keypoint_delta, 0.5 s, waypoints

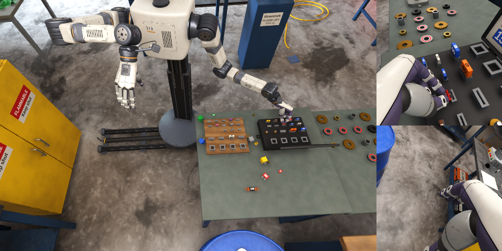R -231 639 519, 0 100 0, -21 0 -98, 96, tips 15 -12 123, 21 106 124, 4 106 125, -13 107 122, -28 104 102. L 533 1075 643, 3 85 -53, -100 0 -5, 0, tips 15 -41 124, 16 -56 125, 7 -44 71, -9 -40 63, -21 -39 57. Base. Camera 2019, -3 86 50, 100 4 0

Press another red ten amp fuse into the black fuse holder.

R500500499 L500474498500501501500501501t501486495i503513495m500500494r500500495l500499496 B500500500
